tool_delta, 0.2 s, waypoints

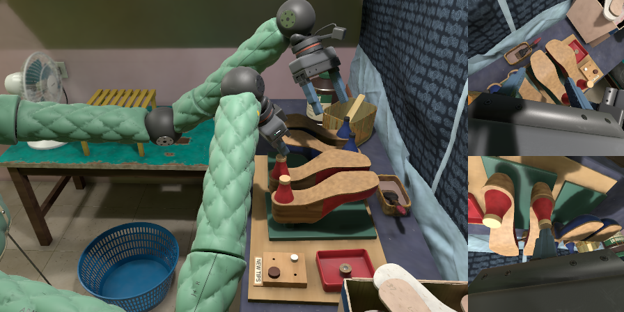R 100 514 781, 45 87 22, -44 0 90, 0. L 210 417 823, 37 80 -47, -78 0 -62, 77. Base. Camera 699, -2 56 83, 100 3 0

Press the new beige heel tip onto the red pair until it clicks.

R490501473500500500540 L500501498500500500500 B500500500
